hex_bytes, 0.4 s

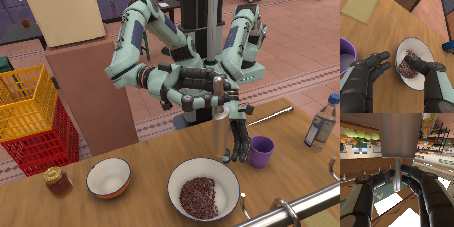R 82 289 400, 85 -1 -53, 53 1 85, 10, tips 0 -16 175, 15 15 178, -15 17 177. L 150 572 457, -4 70 -71, -74 -50 -45, 35, tips 0 30 176, 15 -28 178, -15 -28 178. Camera 683, -5 64 77, 100 9 0

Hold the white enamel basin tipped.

800800800800800800FFF8008008008008008008008008006FD7D49BC800800800D5A8007AD7FF8008437FF8008437FF
